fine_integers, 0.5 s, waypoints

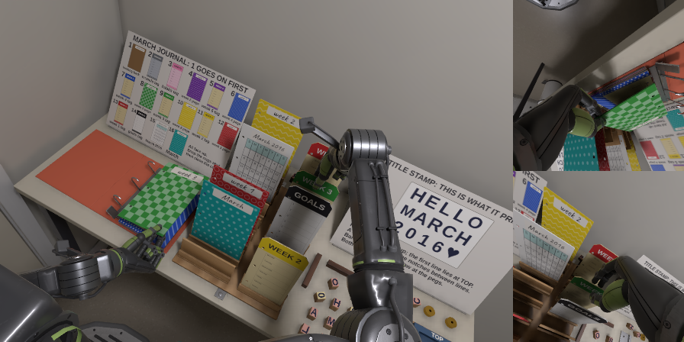R 588 -330 249, -12 9 -99, 99 -1 -12, 16, tips 15 32 124, 24 62 125, 6 62 125, -10 40 66, -21 39 59. L 375 -39 56, 100 -10 -2, 4 26 97, 0, tips 16 -39 124, 25 -49 125, 6 -51 125, -10 -43 56, -22 -42 51. Base. Camera 62 -296 824, 62 13 -77, 42 -89 19
58791,-33008,24883,-21269,-21018,356,1552,1515,3178,12396,2377,6218,12500,606,6241,12510,-975,4030,6590,-2103,3947,5932,37486,-3876,5640,10799,12755,9341,0,1566,-3904,12366,2456,-4885,12529,583,-5050,12471,-993,-4335,5579,-2171,-4164,5124,0,0,0

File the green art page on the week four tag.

58774,-33020,24686,-21223,-20949,344,1546,1469,3100,12394,2376,6224,12499,594,6257,12515,-979,4033,6551,-2079,3942,5925,37491,-3795,4213,10406,12935,8970,0,1910,-7320,10558,1776,-3016,11563,508,-3537,11505,-1006,-4364,5555,-2104,-4079,5202,59,38,-6
